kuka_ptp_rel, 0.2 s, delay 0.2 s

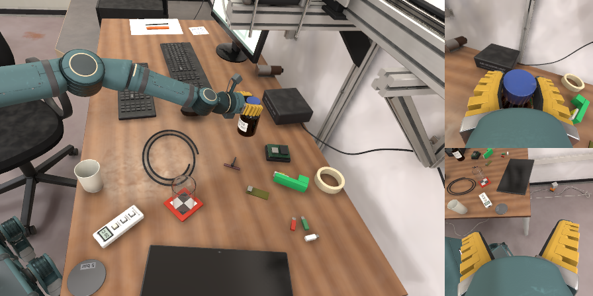R joints -24 8 -10 146 108 19 26, 402 -16 323, 42 65 -63, 85 -53 2, 87. L joints -99 -70 -127 41 14 -19 110, 424 956 177, 40 87 -28, 91 -42 0, 46. Torso joints 114. Camera 771 254 757, -37 58 -73, 77 63 11

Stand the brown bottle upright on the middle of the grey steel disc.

R: PTP_REL {A1 0.03, A2 -0.08, A3 -0.02, A4 0.06, A5 -0.05, A6 0.03, A7 0.00}
L: PTP_REL {A1 2.49, A2 1.61, A3 1.50, A4 6.01, A5 -1.51, A6 -3.19, A7 1.09}
L: GRIP(31.4)
